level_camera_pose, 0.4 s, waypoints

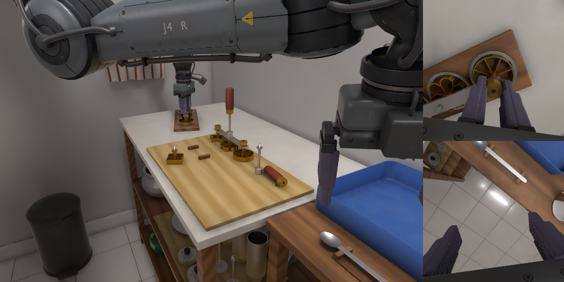R 180 180 266, 9 99 13, 96 -5 -27, 94. L -121 340 1177, 0 100 0, -49 0 -87, 22. Base. Camera 417, -1 38 92, 100 3 0
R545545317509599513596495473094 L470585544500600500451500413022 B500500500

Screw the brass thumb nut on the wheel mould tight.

R545545316 L469586544500600500405500469000
